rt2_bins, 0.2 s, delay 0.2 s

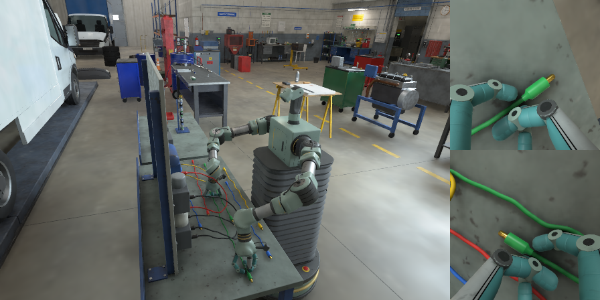R 482 -95 7, -3 -36 -93, 8 93 -36, 29, tips 0 28 103, 17 10 132, -17 10 132. L 480 525 6, -1 36 -93, 0 93 36, 29, tips 0 -28 103, 17 -10 133, -17 -10 133. Base. Camera 833 1305 973, -27 -87 -42, -96 29 1

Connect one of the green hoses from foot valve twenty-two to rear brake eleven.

0 128 128 128 128 128 128 241 128 128 128 116 122 125 140 122 125 128 128 128 128 128 128 203 128 128 128 128 128 128 128 128 128 128 128 128
